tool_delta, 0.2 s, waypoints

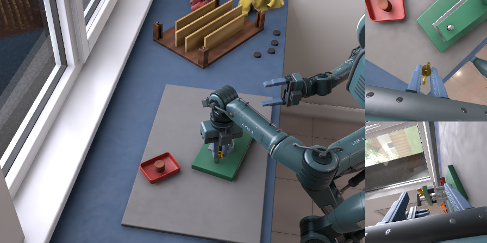R 296 1179 1381, -97 1 -23, 1 100 0, 76. L 117 1125 1053, 0 100 1, 97 -1 25, 18. Base. Camera 1305, 1 69 72, 100 -1 0

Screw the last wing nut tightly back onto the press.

R500500500501500500500 L528508481500500410482 B500500500
